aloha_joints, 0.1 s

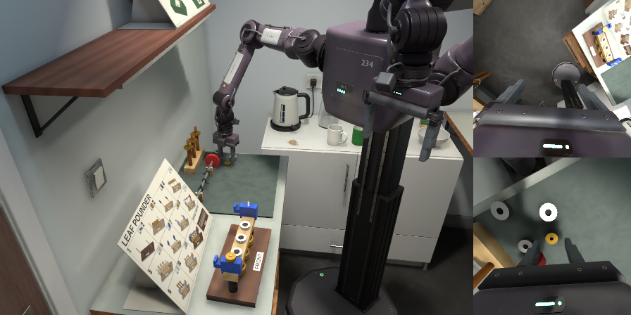R joints 44 94 -105 90 -29 3 64, 201 -574 54, -1 0 -100, -39 92 0, 50. L joints -12 146 29 101 -83 55 126, 431 298 575, 0 0 -100, 0 -100 0, 110. Torso joints 946. Base. Camera 1044 599 930, -52 -68 -52, -78 63 -4
[-0.205, 2.552, 0.505, 1.765, -1.442, 0.953, 2.202, 1.00, 0.773, 1.647, -1.836, 1.566, -0.514, 0.055, 1.110, 0.45, 0.946, 0.000, 0.000, 0.000]

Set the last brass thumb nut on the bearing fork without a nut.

[-0.206, 2.553, 0.505, 1.764, -1.442, 0.954, 2.202, 1.00, 0.764, 1.629, -1.843, 1.545, -0.498, 0.061, 1.113, 0.45, 0.946, 0.000, 0.000, 0.000]
